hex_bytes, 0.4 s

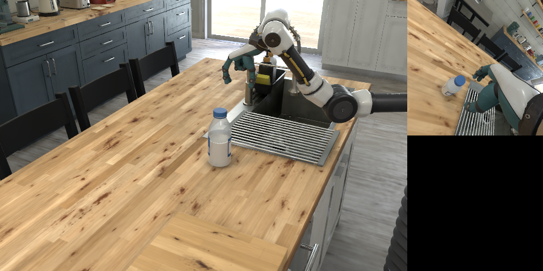R 110 481 1248, 0 100 0, -83 0 55, 67, tips 15 6 124, 24 87 125, 6 87 126, -10 40 66, -21 39 59. Camera 1710, 0 48 88, 100 1 0

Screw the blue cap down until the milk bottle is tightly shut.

7E57B97E98008008004EA800800800800800800800800800800800800800800800
